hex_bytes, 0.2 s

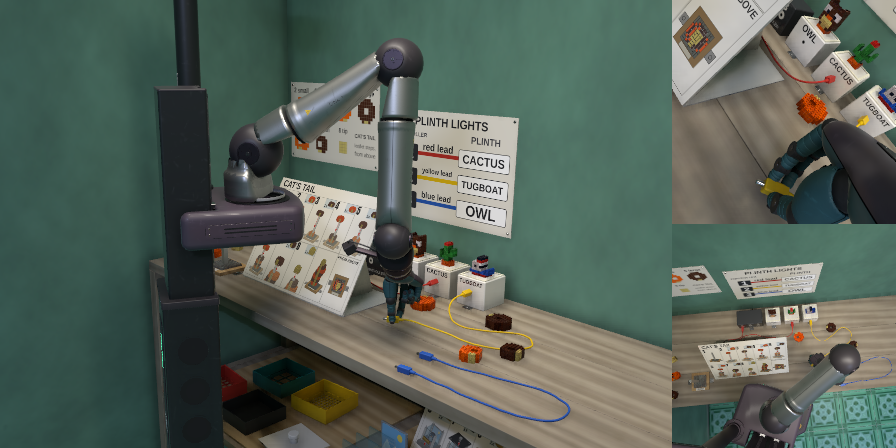R 132 562 1427, -5 100 2, 36 0 93, 7, tips 14 33 124, 23 54 126, 6 56 125, -10 40 59, -21 40 54. Base. Camera 602, 0 24 97, 100 0 0

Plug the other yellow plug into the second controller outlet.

77E90C65A7F67D8901FFF8008008008008008008008008008018067F1800800800800800800
